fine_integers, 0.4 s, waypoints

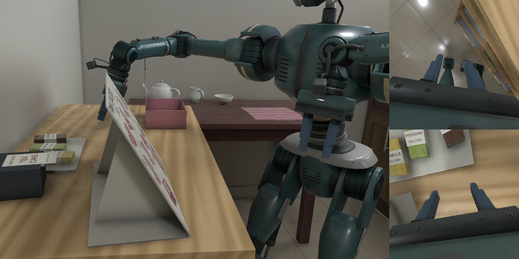R 457 -512 110, 30 -20 -93, -55 -83 0, 63. L 333 158 147, 20 -1 -98, 0 -100 0, 44. Base. Camera 1057 514 405, -68 -68 -28, -72 70 3
45653,-51193,10990,28574,-8611,5401,6321,33305,15817,14694,31212,-47,3121,4446,0,0,0

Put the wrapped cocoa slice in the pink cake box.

56575,-60594,7133,29319,-6429,5809,6321,33297,15815,14667,31213,-45,3111,4446,-21,-20,-1
